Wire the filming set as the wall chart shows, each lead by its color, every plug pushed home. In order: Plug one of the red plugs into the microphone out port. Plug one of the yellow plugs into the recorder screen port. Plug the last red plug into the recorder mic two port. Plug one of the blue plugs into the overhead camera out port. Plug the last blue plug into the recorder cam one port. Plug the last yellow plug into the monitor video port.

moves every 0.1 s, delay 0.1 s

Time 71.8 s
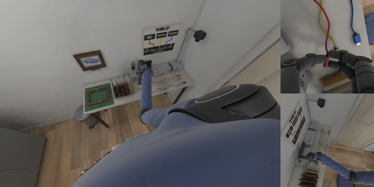C556 R499713433496599490476490403004t500485659i515511660m485512661e511674315

R489497496497526501500
R490498497497526502500
R489499497497527502500
R488500498498527502500
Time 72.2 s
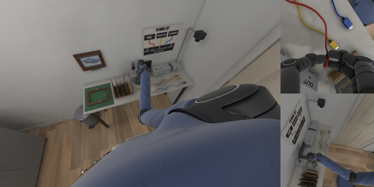C556 R495713432490599488442484420004t500485659i515511660m485512661e510673314

R488503501499526503500
R489505503499525503500
R491507505499522503500
R493507506499519502500
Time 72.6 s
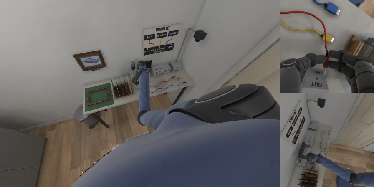C556 R490716434483598491418480446004t500485659i515511660m485512661e509674312

R495507508500514502500
R496506508500510501500
R497505506
R498504504501502500500
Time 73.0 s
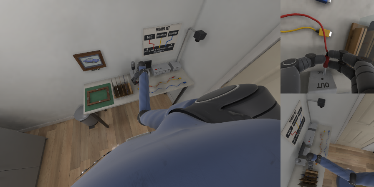C556 R489719437480598492411478460004t500485659i515511660m485512661e509674313

R499501502
hold
hold
R500499499
R499499500
